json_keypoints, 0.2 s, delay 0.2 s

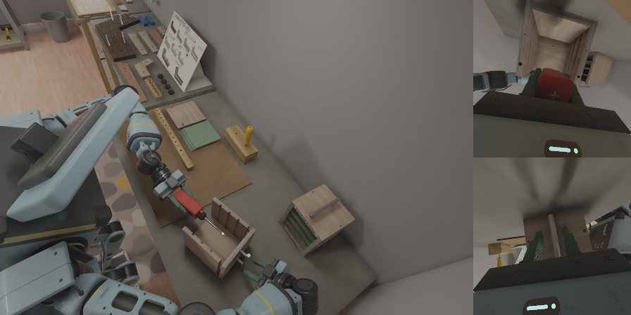R 540 -436 72, -25 73 -64, -94 -33 0, 37. L 443 -157 139, 31 -89 -34, 94 33 -1, 42. Base. Camera 311 -527 944, 39 47 -79, 85 -52 11
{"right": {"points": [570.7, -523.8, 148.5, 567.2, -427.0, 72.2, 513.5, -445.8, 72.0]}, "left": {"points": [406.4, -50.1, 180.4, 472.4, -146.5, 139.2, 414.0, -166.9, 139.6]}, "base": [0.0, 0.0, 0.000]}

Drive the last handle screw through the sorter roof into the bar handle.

{"right": {"points": [570.6, -523.8, 148.5, 567.1, -427.0, 72.2, 513.4, -445.8, 72.0]}, "left": {"points": [406.2, -50.0, 84.8, 467.5, -148.3, 44.0, 418.3, -165.2, 44.1]}, "base": [0.2, 0.2, 0.000]}
